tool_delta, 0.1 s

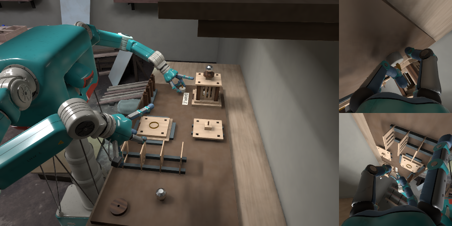R -97 444 494, 48 70 52, -74 0 68, 28, tips 0 -21 123, 94 0 110, 0 20 123, -94 0 110. L 63 635 1102, 66 70 -27, 37 0 93, 56, tips 0 35 123, -17 0 79, 0 -34 123, -93 0 111. Camera 671, -1 59 81, 100 1 0

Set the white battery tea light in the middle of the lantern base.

R500500500500500500501t500499500i502500498m500500500r498500498 L500500500500500500474t500486500i500500500m500512500r497500497
